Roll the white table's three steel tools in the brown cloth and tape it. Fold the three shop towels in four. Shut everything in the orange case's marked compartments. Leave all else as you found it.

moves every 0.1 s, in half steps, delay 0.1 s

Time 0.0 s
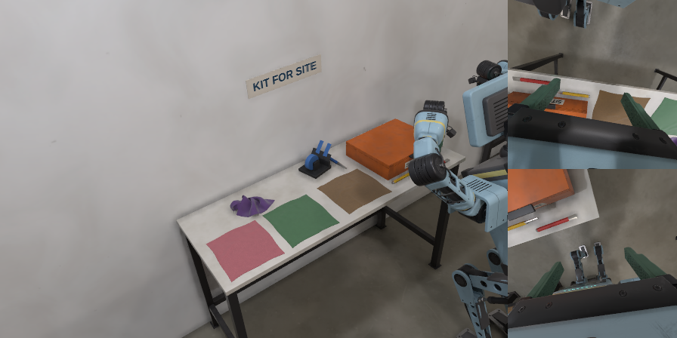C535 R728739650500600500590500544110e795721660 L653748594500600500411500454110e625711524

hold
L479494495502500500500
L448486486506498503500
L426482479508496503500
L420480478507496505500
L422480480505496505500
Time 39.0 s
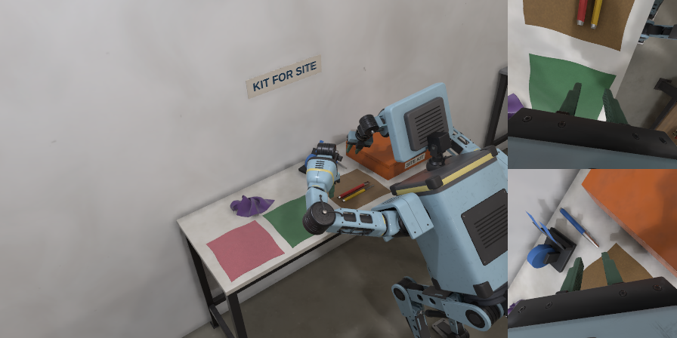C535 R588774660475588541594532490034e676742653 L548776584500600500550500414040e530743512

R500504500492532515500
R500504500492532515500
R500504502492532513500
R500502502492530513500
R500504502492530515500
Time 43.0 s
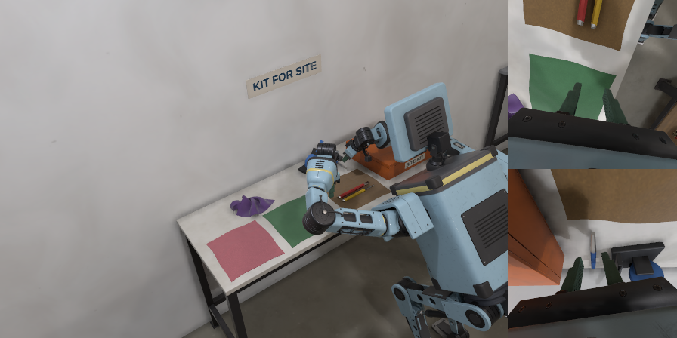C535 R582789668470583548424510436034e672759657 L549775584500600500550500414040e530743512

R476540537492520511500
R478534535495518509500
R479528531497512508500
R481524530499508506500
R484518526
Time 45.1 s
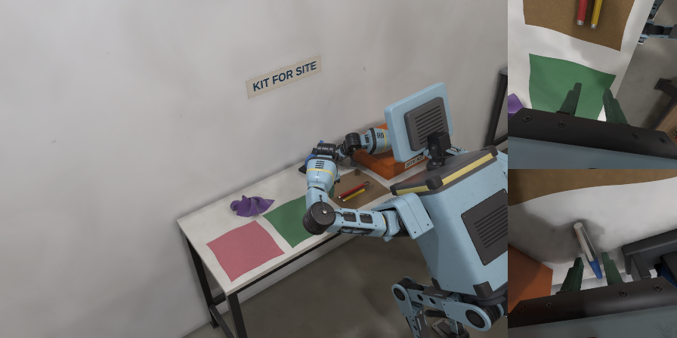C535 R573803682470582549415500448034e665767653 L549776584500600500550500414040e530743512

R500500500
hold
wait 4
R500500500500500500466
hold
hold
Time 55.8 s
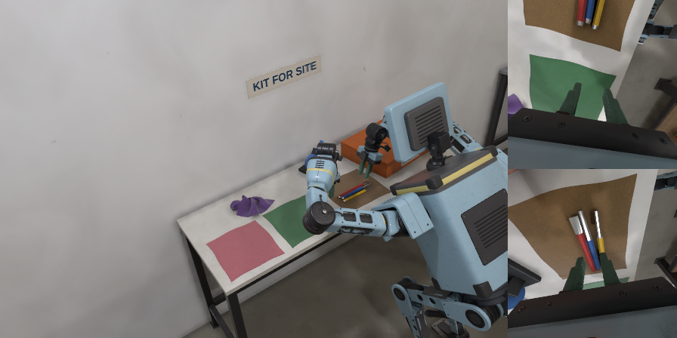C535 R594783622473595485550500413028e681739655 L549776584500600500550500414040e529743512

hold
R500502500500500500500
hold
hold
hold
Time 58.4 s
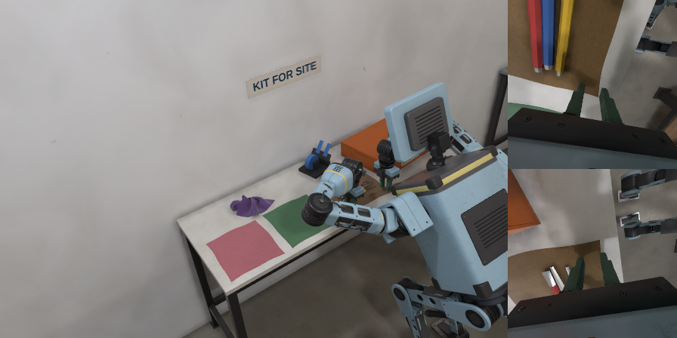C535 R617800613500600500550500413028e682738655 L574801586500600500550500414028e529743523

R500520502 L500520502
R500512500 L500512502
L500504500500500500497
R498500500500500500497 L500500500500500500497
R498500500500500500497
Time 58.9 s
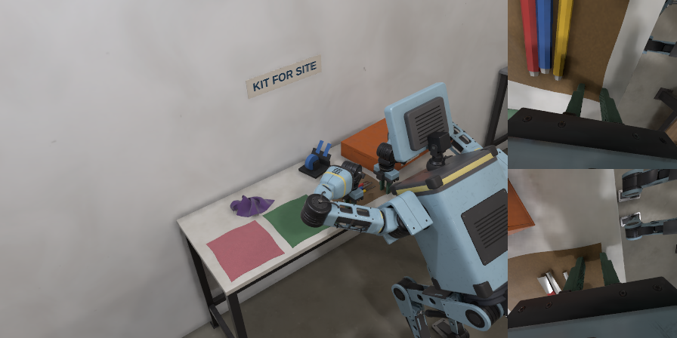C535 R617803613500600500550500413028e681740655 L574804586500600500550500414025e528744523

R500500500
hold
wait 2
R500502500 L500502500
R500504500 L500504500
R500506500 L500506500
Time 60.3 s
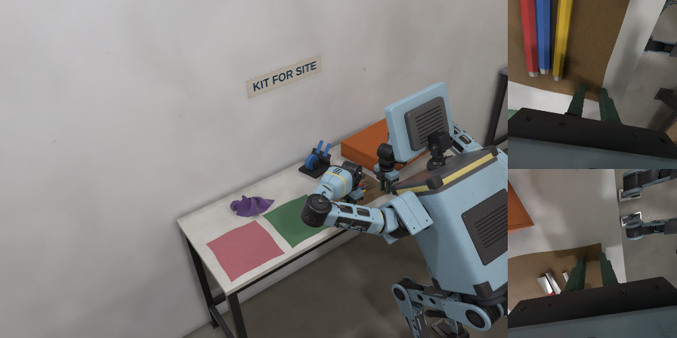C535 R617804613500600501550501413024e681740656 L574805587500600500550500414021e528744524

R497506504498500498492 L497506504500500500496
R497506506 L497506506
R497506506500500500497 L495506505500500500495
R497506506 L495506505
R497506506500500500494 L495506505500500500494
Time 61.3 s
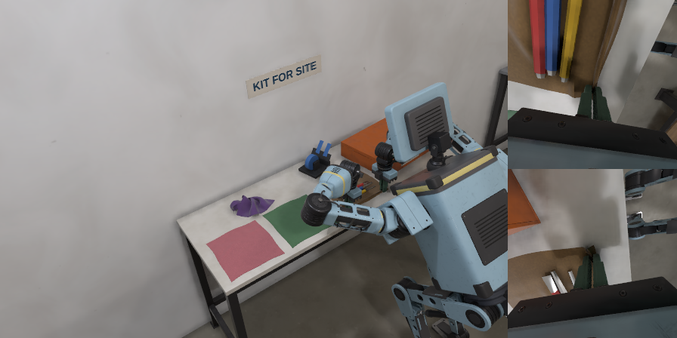C535 R616804616500600501550500413006e681741656 L572805589500600500550500413005e528744525

L498506502
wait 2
R500504502 L498502502
R499500504498500500500 L498498502
R499490504496500499500 L497488504496500499500
R499478506494500497500 L497478506494500499500
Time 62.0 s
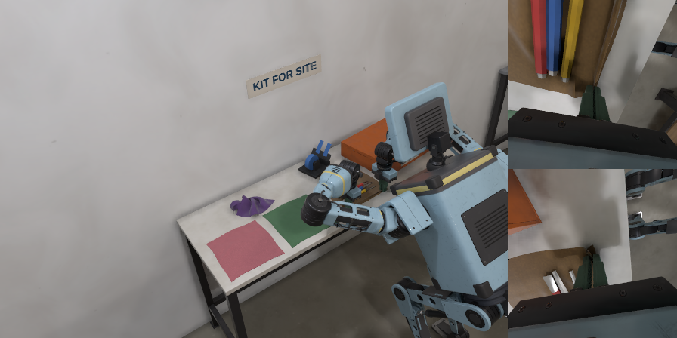C535 R616804616500600500550500413005e681741656 L572804589500600500550500413002e528744525

R497472508493498495500 L495474507492500497500
R494470511489498492500 L492472511489500494500
R492474513487500492500 L492474513487502492500
R492478515487500492500 L492478515487500492500
R492484515487500494500 L489482517487500492500
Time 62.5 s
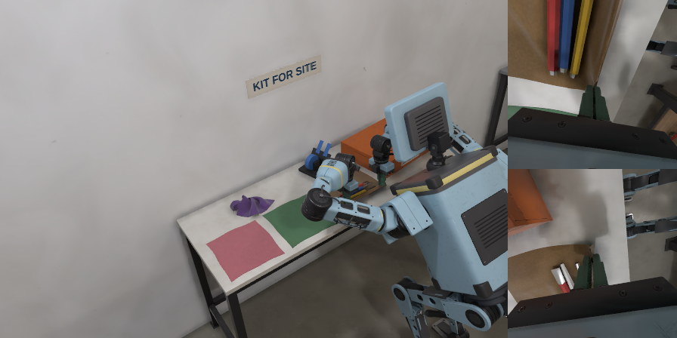C535 R614796619506599490550489414005e681742656 L570797592505599491550489414002e530740530

R492486515487500494500 L489486517487500494500
R491490517487500492500 L489490519487500494500
R489492517487500492500 L489494521487500492500
R489496519487500492500 L487498520485500492500
R489500521487500492500 L487500520485500494500e504508537
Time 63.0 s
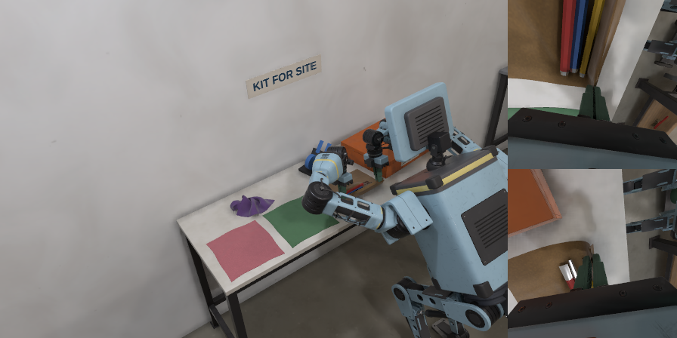C535 R612793623512597479549476416005e679745656 L568794597512597480549477416002e531739536

R489504521487500492500 L489502521487500492500
R489506519487500492500 L489506521487500492500
R489508519487500492500 L487508518487500492500
R491512519489500494500 L487512518487500494500
R489512519489500494500 L489512519487500494500
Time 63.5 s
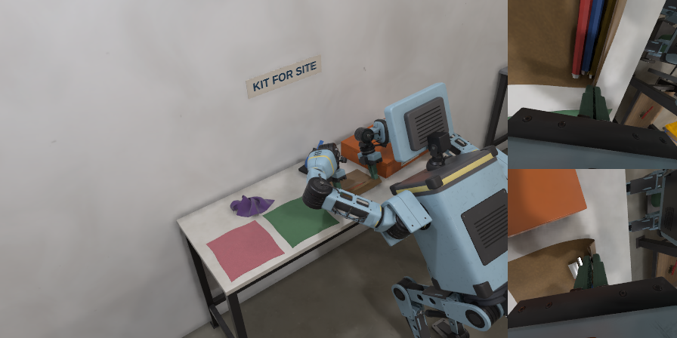C535 R609795628520592466546461420005e674751656 L564795603519592467546462420002e533741547

R489514519489500494500 L489514519489502494500
R491512517493500495500 L489512517493502495500
R494510513495500495500 L492510513492500497500
R495508509496500497500 L495506509
R497506506496500499500 L497506506496500499500
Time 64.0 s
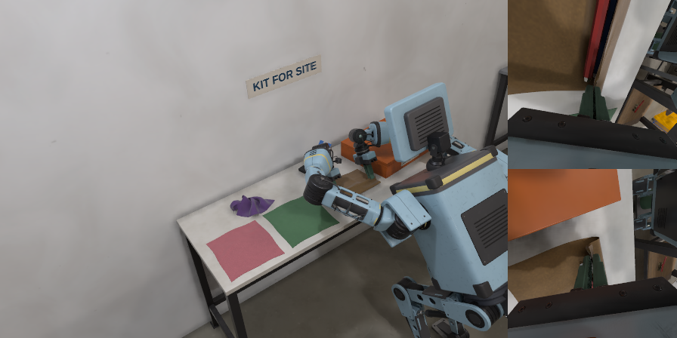C535 R606797632524588460544453424005e670755654 L562798607523588459544453423002e534743553

R500502502498500500500
hold
R500500500
hold
R500500502502500500506 L498500502502500500515
R497498504506500503500 L497498504506500503509
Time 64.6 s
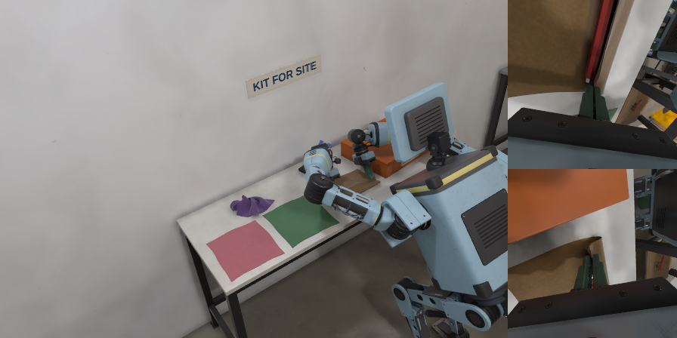C535 R606798633524588458544452424005e670756654 L561799608523588458544452424002e535743554

R497498506511500506509 L497496506511500506507
R497498506515500508500 L497498506515500508500
R497498506515500508500 L497500506515500508504
R497500506517500509500e514480504 L497500506517500509500
R497502506519500511500 L497502508519500511500
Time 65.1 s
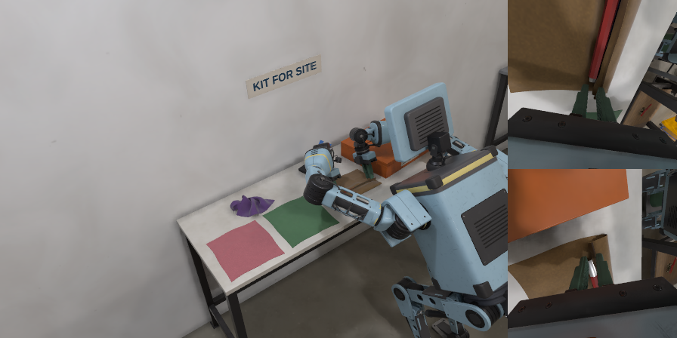C535 R605798634518593468546463419015e672752655 L560799609518593468546463419016e534742550

R495502507519500511500 L495502509519500511500
R494504511519500511500 L494502511519500511500
R491504517521500511500 L492504515521500511500
R489504521522500514500 L489504521523500512500
R486504524523500512500 L486502524523498512500e494504485
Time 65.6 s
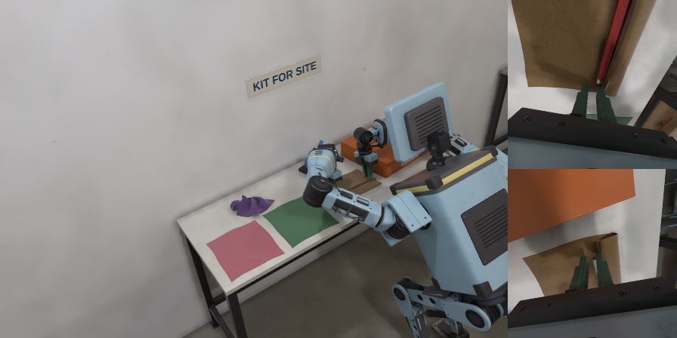C535 R604799637509598484549481415015e675748655 L559799612509598483549481415016e533740546

R486504526519500511500e505482497 L484504526521498511500e495506491
R484502526513500508500 L484502528515500508500
R486498526509500505504 L486500526509500505503
R486496524 L488496524
R486492522 L488492523
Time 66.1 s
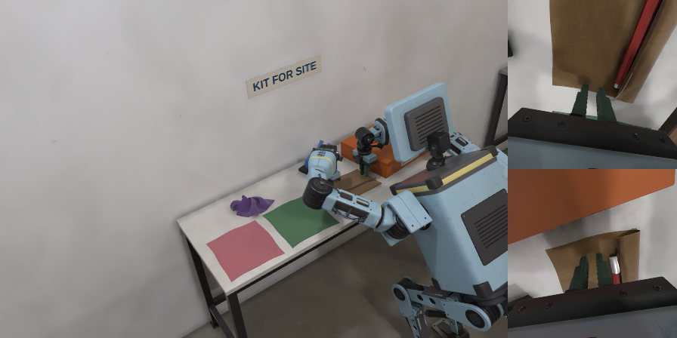C535 R600799644500600499550499413019e675745654 L555800619500600499550499414019e533740545

R485488520 L488486523
R485482522500500500504 L488482524500500500505
R484478524 L488478524
R484478524 L488478524
R485478522 L490478525
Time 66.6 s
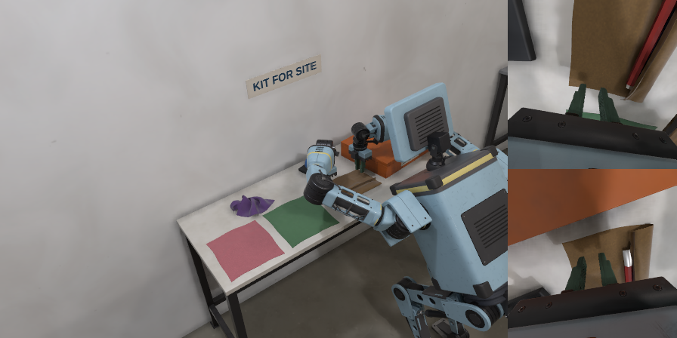C535 R596795650501600499550499413023e672745653 L552796625500600499550499414024e535739549

R487480518 L491482521
R490486513 L494486515
R493494507502500500503 L497492510
R497498504
hold
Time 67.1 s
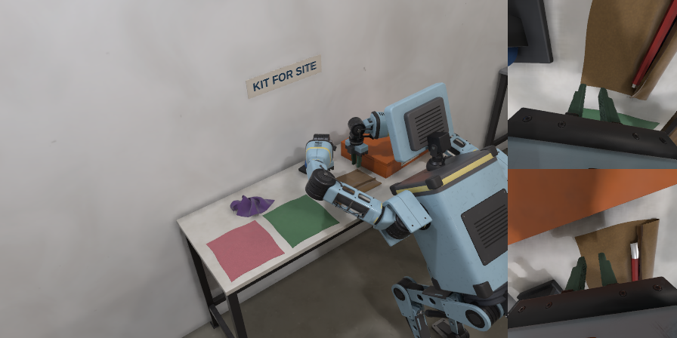C535 R593791654501600500550499413023e669744650 L550792630500600499550500413024e537737553

hold
hold
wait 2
B500502500
B500506500
R498500500 B501512500
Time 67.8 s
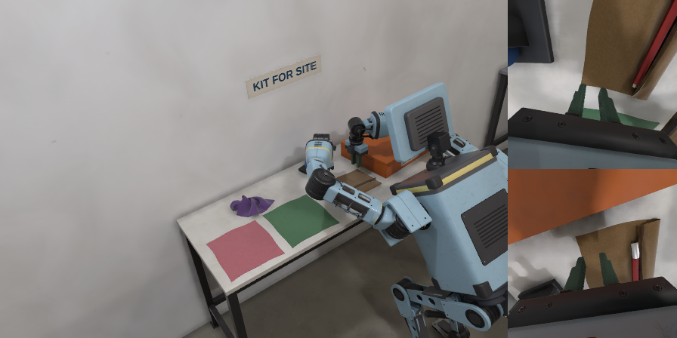C535 R592791654500600500550500413026e668744649 L549791630500600499550500414024e536737553

B502519500
B502525500
L496500499 B502530500
B502533500
B502534500
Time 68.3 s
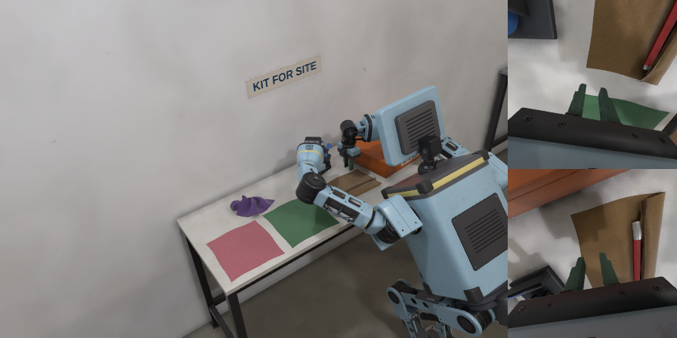C535 R581791649500600500550500413026e659744645 L538791624500600500550500414024e527737548

B502535500
B502534500
B502531500
B502527500
B502522500
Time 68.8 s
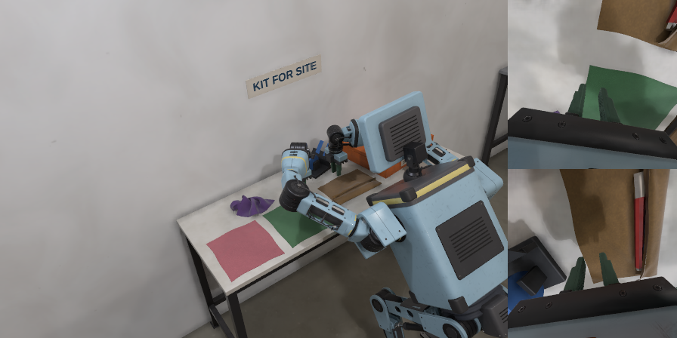C535 R565791641501600500550500413026e643744637 L522791616500600500550500414024e511737540

L502500500 B502516500
B501510500
hold
hold
hold
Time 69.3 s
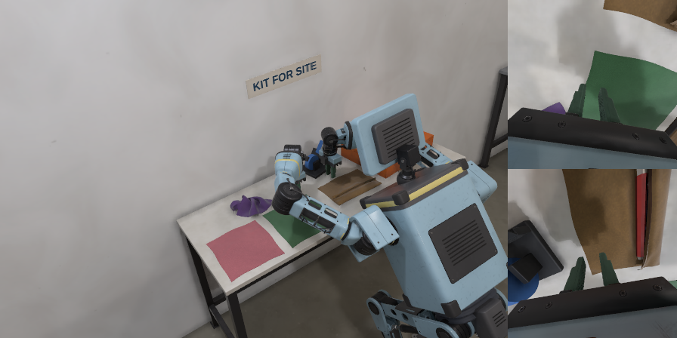C535 R559791638501600500550500413026e636744633 L516791614500600500550500414024e504737537

hold
hold
R512496486500486500507 L496492485500500500503
R524492473500472500514 L493484469500500500504
R529488468500468500500 L490478460
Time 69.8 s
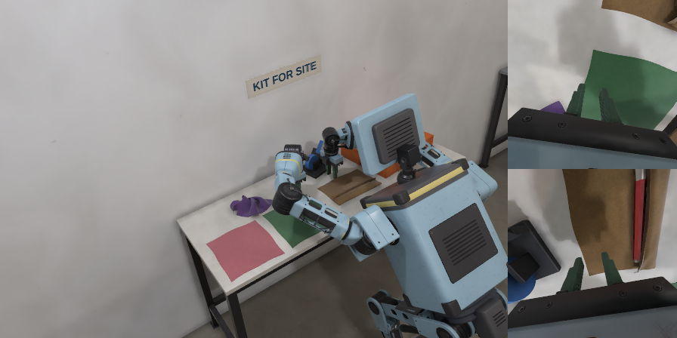C535 R562790636500600500559500419040e638743635 L516790611500600500550500414028e503737534

R527488468500468500507 L490480462
R527490468500466500500 L489480464
R527490468500466500506 L491480464
R527490468498468500500 L492480462
R527490468498468500506 L492480462
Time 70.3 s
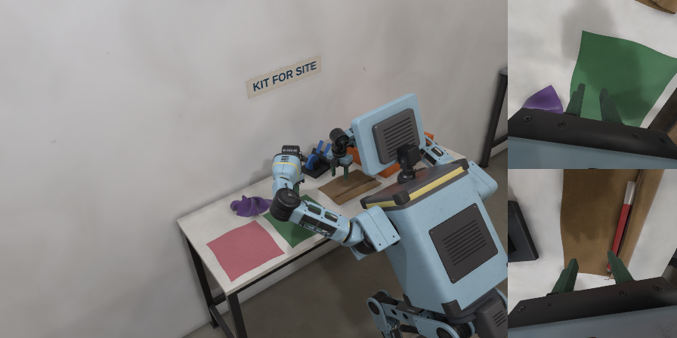C535 R569787628500600501579500438053e644742638 L513785602500600500550500414028e501736526

R527492470500468500500 L492480462
R527496472500466500506 L494480461500500500503
R522502473498466500500 L494482461
R520506477498466500507 L496482459
R517510480500464500500e509502505 L498484459
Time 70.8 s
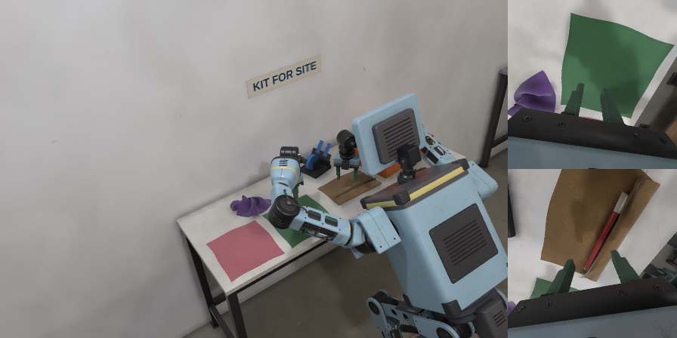C535 R576787619500600500595500468072e649742641 L512779590500600500550500414031e499736514

R515512482500464500505 L500482460
R515512482500464500500 L500482458e493512465
R515512482500464500506 L503484456
R515514482500464500500 L503484456
R517514482500464498505 L503482456
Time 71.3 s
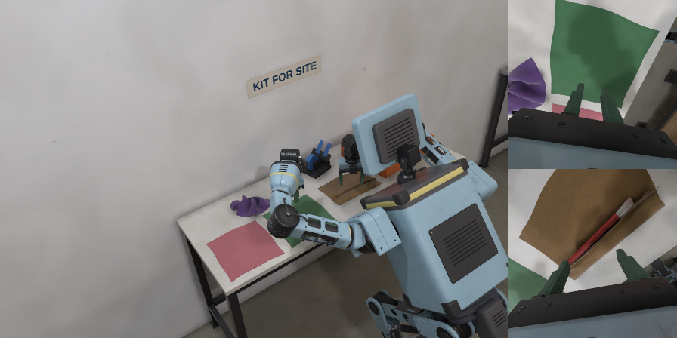C535 R580790615500600500600500499083e651743642 L512775580500600500550500414031e498738506

R517514482500464500500 L502486460
R515512482498464500506 L502488462
R515512482498464500500 L503488464
R515514482500466500505 L503488468
R515512484500468500500e504504503 L502490476
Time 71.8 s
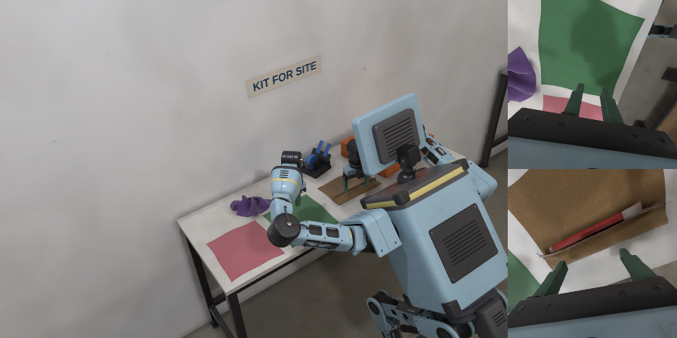C535 R584794610500600500594500535099e653748645 L513771568500600500550500414031e498740496

R512510486500472500500 L501492482
R508508489500480500500 L502494486
R505504493500488500500 L502496490
R502502498 L501498494
hold
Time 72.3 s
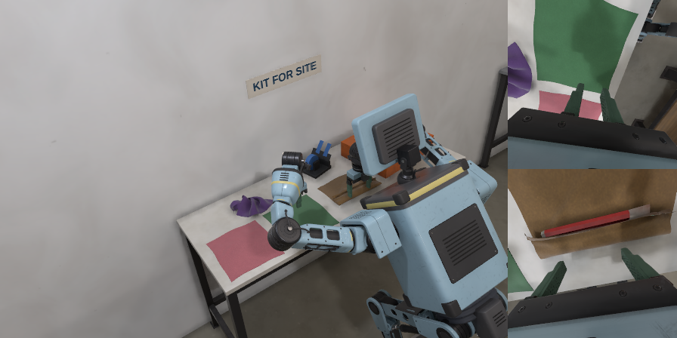C535 R586795607500600500587500550099e653748645 L513769565500600500550500414031e498741494

hold
hold
R495506507
R491512517500498500500
R489514521
R491512521500498500500
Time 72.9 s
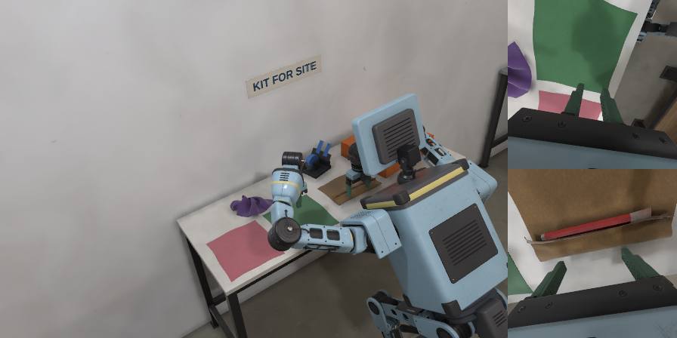C535 R585797610500600500586500551099e653750645 L513769565500600500550500414031e498741493

R491510517
R492508515
R492506513
R492504511
R492502511
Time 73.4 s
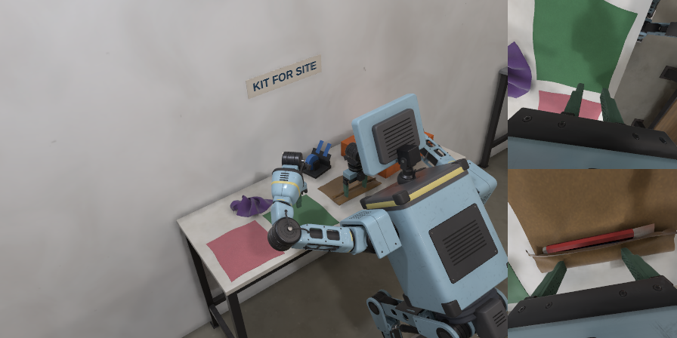C535 R583799614500600500586500551099e653752646 L513769565500600500550500414031e498741493

R492500511
R494500513
R494500513
R492500513
R492500513
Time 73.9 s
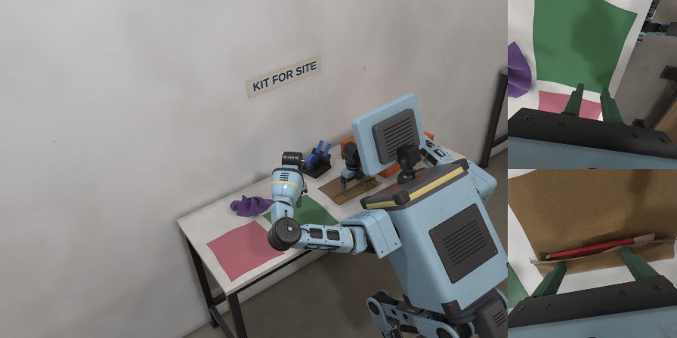C535 R581800617500600500586500551099e652752646 L513769565500600500550500414031e498741493

R492500513
R492500513
R492500513
R494500513
R494502513
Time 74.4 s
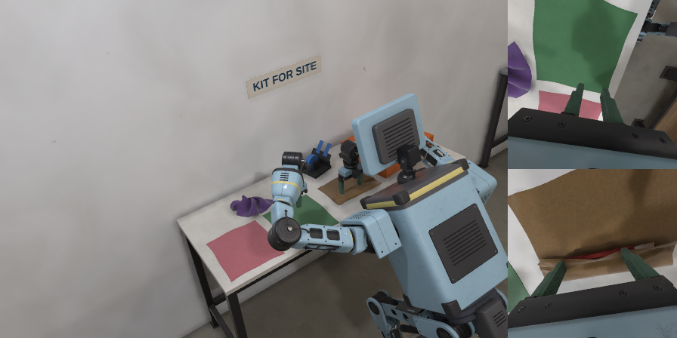C535 R579800621500600500586500551099e651753645 L513769565500600500550500414031e498741493

R492502511
R495502509
R495502507
R497504508
R497504508
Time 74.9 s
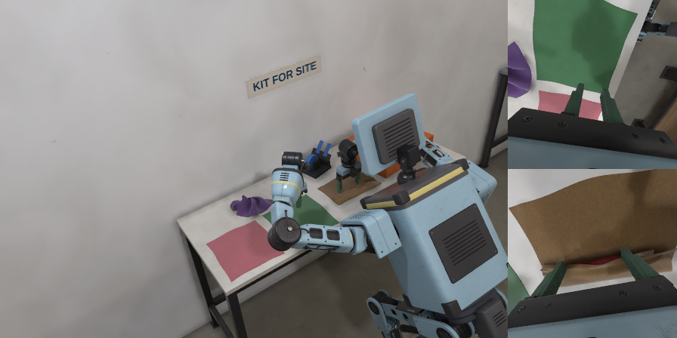C535 R577800623500600500586500551099e650753645 L513769565500600500550500414031e498741493

R497506506
R498510502
R498512500
R500510500
hold
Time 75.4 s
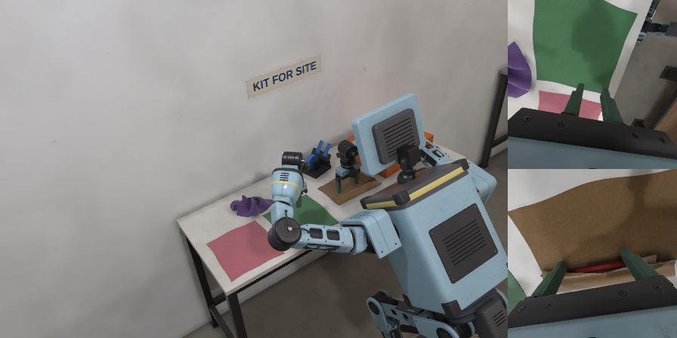C535 R577802624500600500586500551099e650755646 L513769565500600500550500414031e498741493

hold
hold
R494488511500504500492
R493478521500508500484
R497476522500516500500e503478496
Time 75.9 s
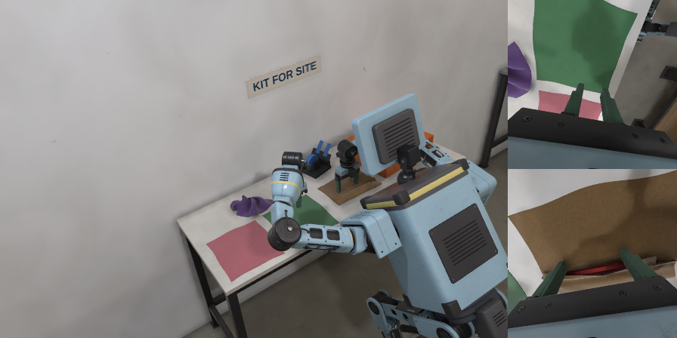C535 R576800626500600500587500549083e650754645 L513769565500600500550500414031e498741493

R503480521500524500493e506480499
R507482519500530500500
R509486518500534500493
R509486518500536500500
R511486518500536500493
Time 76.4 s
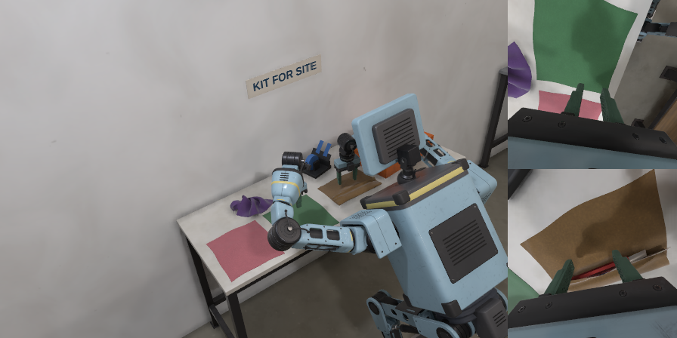C535 R577796631500600500597500526069e652751645 L513769565500600500550500414031e498741493

R511486518500536500500
R509486518500536500494
R509488518500534500500
R511490518500534500495
R513494520500536498500
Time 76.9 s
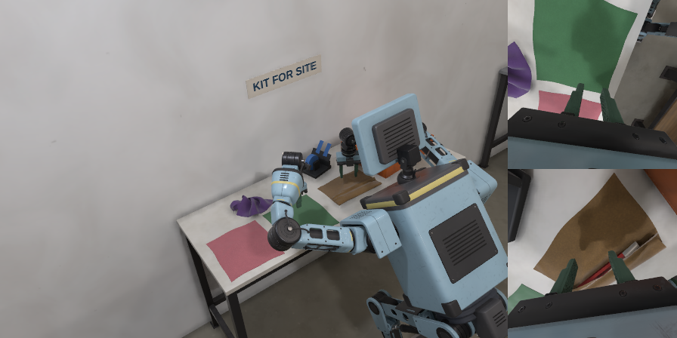C535 R580793636500600500600500493051e655748646 L513769565500600500550500414031e498741493

R515496522500536498496
R515500522500534500500
R514502524500534500496
R514502524500534500500
R514500524500534500497e516492502
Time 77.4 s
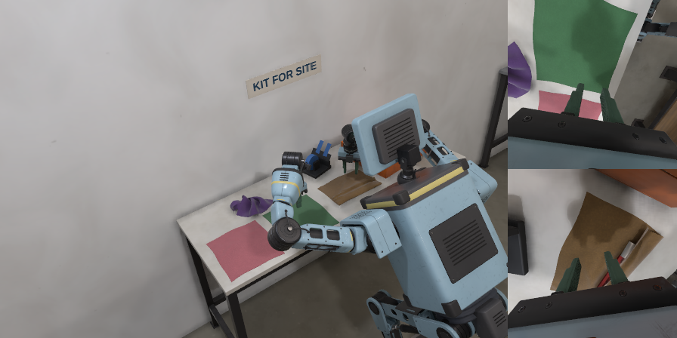C535 R584792643500600500591500458043e660748647 L513769565500600500550500414031e498741493

R515500522500534500500
R515502522500534500496
R514504524500536500500
R514502524500536500496
R514502524500534500500
